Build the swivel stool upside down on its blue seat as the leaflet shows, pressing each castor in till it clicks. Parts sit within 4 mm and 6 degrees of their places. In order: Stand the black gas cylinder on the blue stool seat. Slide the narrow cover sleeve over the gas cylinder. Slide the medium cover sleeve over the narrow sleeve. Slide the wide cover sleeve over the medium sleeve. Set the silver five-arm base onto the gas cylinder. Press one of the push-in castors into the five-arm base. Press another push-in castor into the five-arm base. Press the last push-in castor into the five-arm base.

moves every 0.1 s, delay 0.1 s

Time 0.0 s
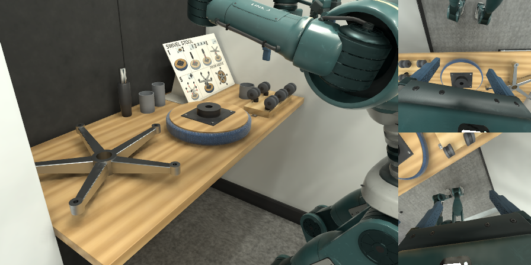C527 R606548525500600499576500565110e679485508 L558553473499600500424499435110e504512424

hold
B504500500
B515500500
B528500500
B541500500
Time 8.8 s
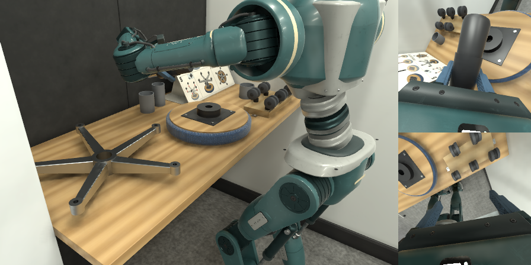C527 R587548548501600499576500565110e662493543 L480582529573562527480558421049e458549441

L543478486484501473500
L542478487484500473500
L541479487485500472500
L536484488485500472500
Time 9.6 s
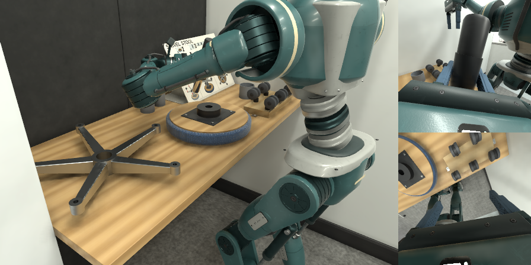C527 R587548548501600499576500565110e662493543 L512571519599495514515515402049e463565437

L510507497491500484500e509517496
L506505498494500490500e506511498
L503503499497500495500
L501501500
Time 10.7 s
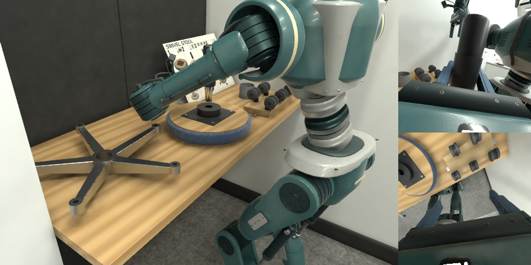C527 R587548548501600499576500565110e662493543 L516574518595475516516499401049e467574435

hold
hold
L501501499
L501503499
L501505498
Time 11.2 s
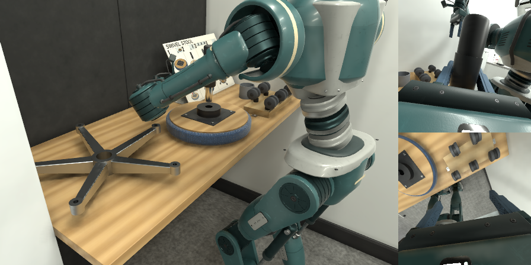C527 R587548548501600499576500565110e662493543 L516575517595475516516499401049e467574435

L501507498
L501508499
L501507500
L501507500
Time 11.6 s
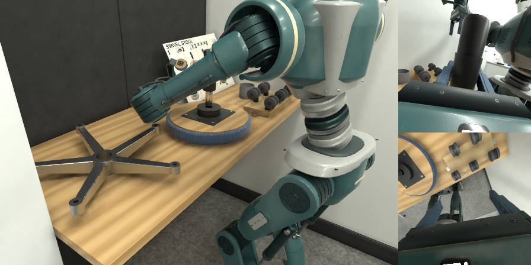C527 R587548548501600499576500565110e662493543 L517579517595475516516499401049e468575435

L501507500
L501508500
L501510500
L500510500
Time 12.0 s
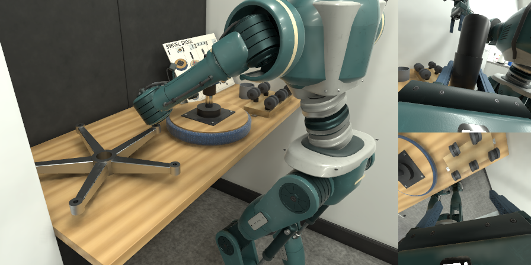C527 R587548548501600500576500565110e662493543 L517583517595475516516499401049e469577436

L500509500500499500500
L501506500
L501503500
L501501500
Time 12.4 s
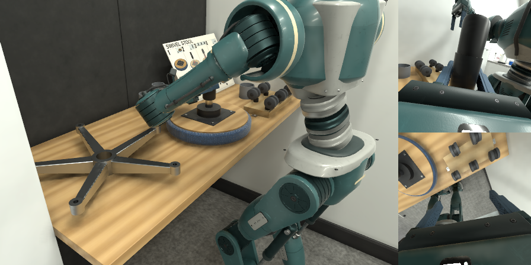C527 R587548548501600500576500565110e662493543 L517587517595475517517499401049e471578436

hold
hold
L500499500
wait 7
L500500500500500500517
hold
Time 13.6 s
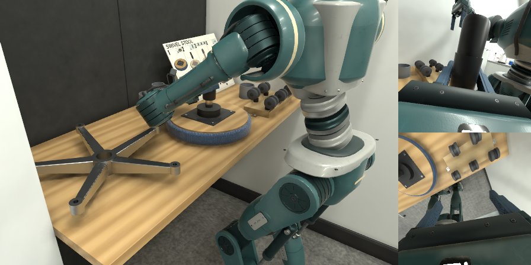C527 R587548548501600500576500565110e662493543 L517587517595475517517499401051e471578436

hold
hold
hold
hold
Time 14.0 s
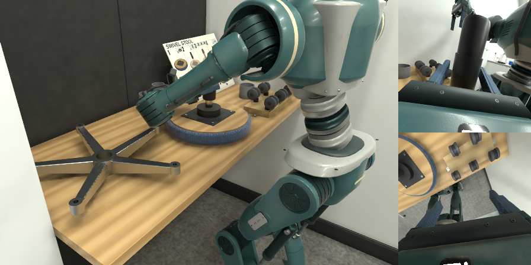C527 R587548548501600500576500565110e662493543 L517587517595475517517499401066e471578436

hold
hold
hold
hold
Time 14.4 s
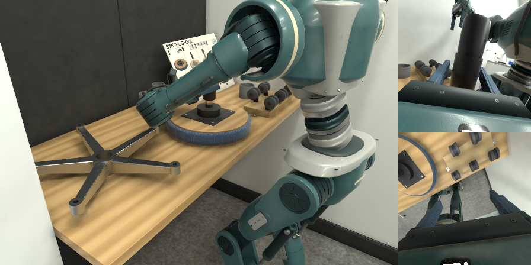C527 R587548548501600500576500565110e662493543 L517587517595475517517499401066e471578436

L496502499
L490503498
L481503497
L473502496
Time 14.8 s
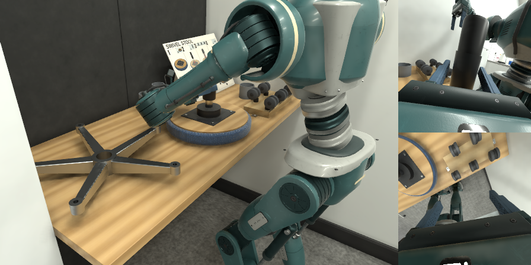C527 R587548548501600500576500565110e662493543 L514588516595475517517499401066e471578436

L468502495499500500500
L465501496497499501500
L469496500493495503500
L475491504488492505514
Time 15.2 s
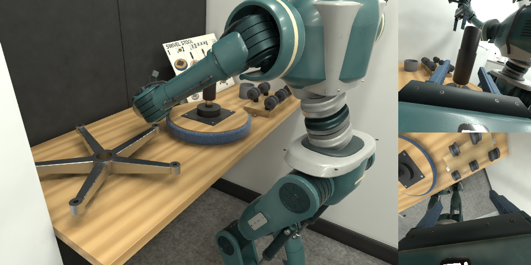C527 R587548548501600500576500565110e662493543 L499589514595477520519496402066e469576437

L481486507483490507500
L486483510479487509500
L488481512477485510500
L488481511476485510500e481463477
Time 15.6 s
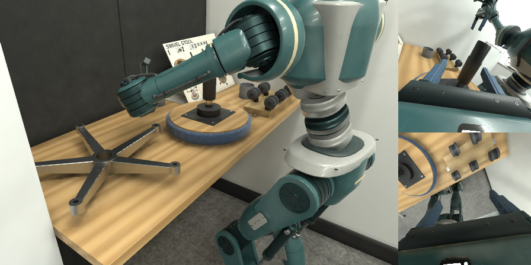C527 R587548548501600499576500565110e662493543 L491582518592496540538473411080e462568428

L488481511476485510500e484462482
L487483512477485510500
L485490516479484511500
L481499522482482512500
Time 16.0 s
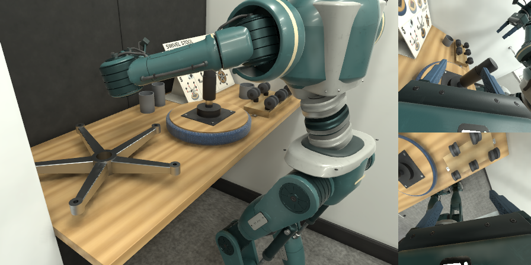C527 R587548548501600500576500565110e662493543 L485575523578528556562453437080e455552419

L477511530486480514500
L475521538490479516500
L471529543493478518500
L470533545494478519500
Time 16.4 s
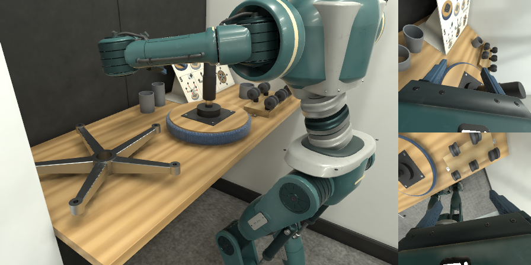C527 R587548548501600500576500565110e662493543 L475581538549555568587461469080e454542425

L469534545494477519500e508472547
L469532544494477519500e515468555
L471527538495480517500e521471555
L476523531496484514500e524482550
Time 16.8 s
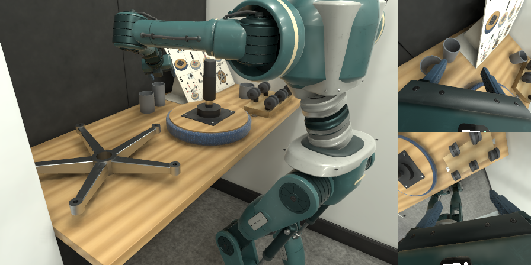C527 R587548548501600500576500565110e662493543 L462594555512568572599483499080e457531444

L482515522497488511500e520492535
L489509513498492507500e512501520
L495505506e506502510
Le503500505
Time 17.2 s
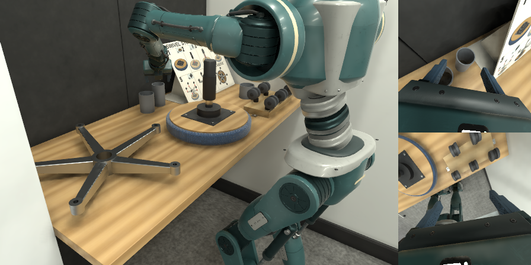C527 R587548548501600500576500565110e662493543 L454601565487571569598500518080e465527460

hold
L500500500
L500501501
L500505504
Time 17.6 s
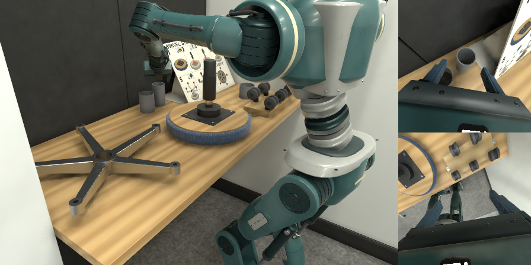C527 R587548548501600500576500565110e662493543 L454601565487571569598501518080e466527461

L500510509
L500515515
L498520519
L497521521
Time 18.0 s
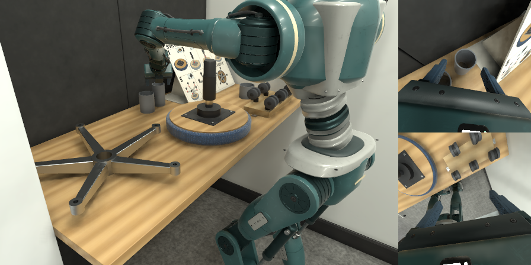C527 R587548548501600500576500565110e662493543 L454605569487571569598501518080e468532465

L496520519
L496515515500499501500
L497510509
L499505505
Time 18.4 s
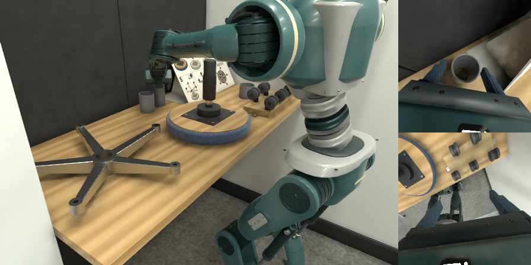C527 R587548548501600500576500565110e662493543 L453614578486572568598501519080e476546472

L500502501500500500500
hold
L500500500500500500467
hold
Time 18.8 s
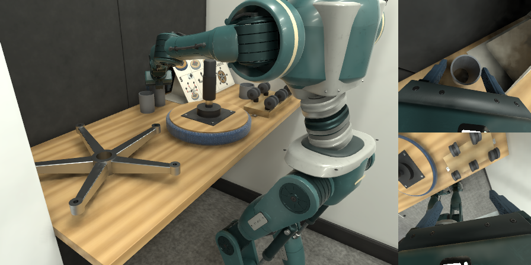C527 R587548548501600500576500565110e662493543 L452615579486572568598501519080e478548473

L500500500
hold
hold
hold
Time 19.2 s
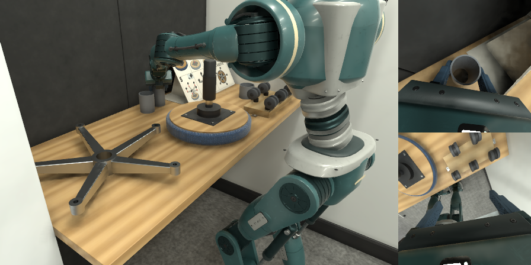C527 R587548548501600500576500565110e662493543 L452615579486572568598501519056e478548474

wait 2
L500496500
L500491500
L500483499
L501475498500501500500
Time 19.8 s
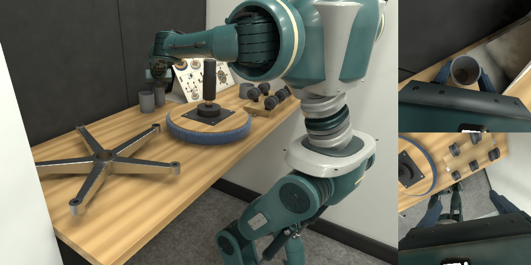C527 R587548548501600499576500565110e662493543 L452612579486572568598501519056e477546473

L506468494500504500500
L512463488500507500500
L520461480500511499500
L527461474500515499500
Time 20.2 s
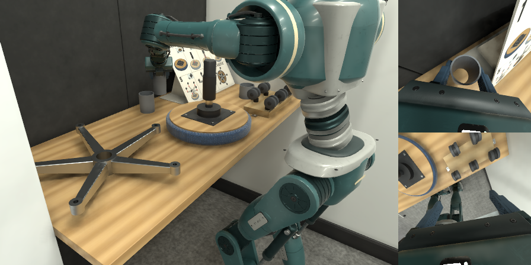C527 R587548548501600499576500565110e662493543 L456598575491572569599501511056e470535468

L530460470500518500500
L532460468500519500500
L534460467500519499500
L534460467499519499500
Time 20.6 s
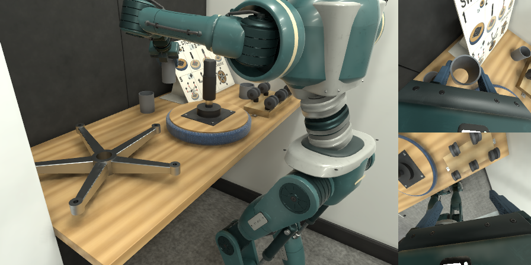C527 R587548548501600499576500565110e662493543 L469580561510571569599501485056e461524452

L533459467499518499500
L533459467500517499500e494485474
L533460467500516500500
L533460467500515500500
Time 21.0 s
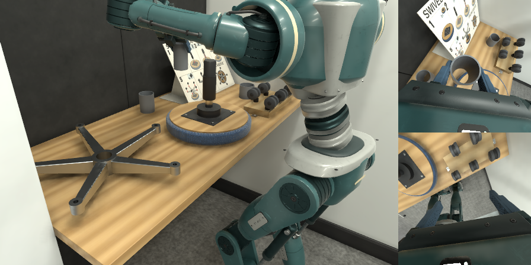C527 R587548548501600499576500565110e662493543 L484562547528572564592500460056e457518439

L532460467500515499500
L532460467500515499500
L531465468500514500500
L530474469500514500500
